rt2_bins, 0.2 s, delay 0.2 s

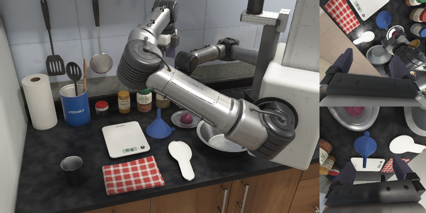R 438 -128 166, 12 22 -97, -88 48 0, 94. L 448 -20 395, 0 0 -100, 0 -100 0, 94. Base. Camera 26 929 849, 36 -77 -54, -90 -43 1

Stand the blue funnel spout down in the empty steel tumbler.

0 141 135 126 128 128 129 8 128 128 128 128 128 128 0 128 128 128
